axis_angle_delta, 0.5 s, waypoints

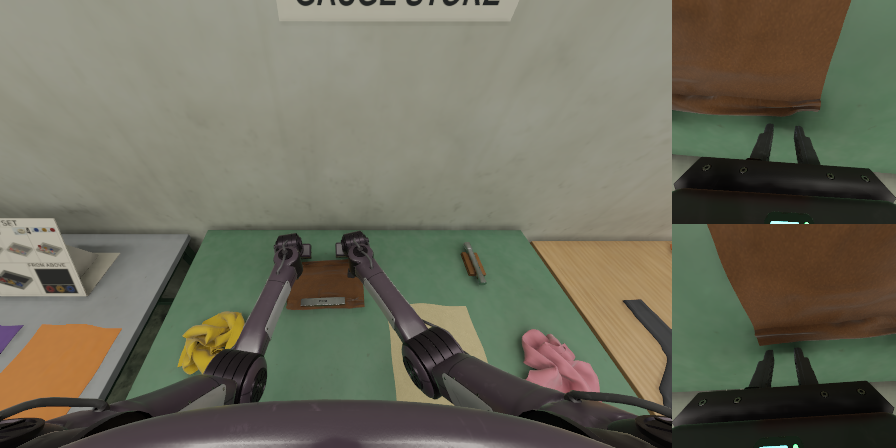R 627 -53 905, 40 1 -91, -4 100 0, 28. L 619 143 906, 40 1 -91, -3 100 0, 29. Base. Head 0 49. Camera 135 0 1652, 66 0 -75, 0 -100 0

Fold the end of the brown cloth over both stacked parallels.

right position: -1.0 0.0 -0.4
left position: -1.4 -1.2 -0.5
base: 0.0 0.0 0.0
head: -0.2 -0.1
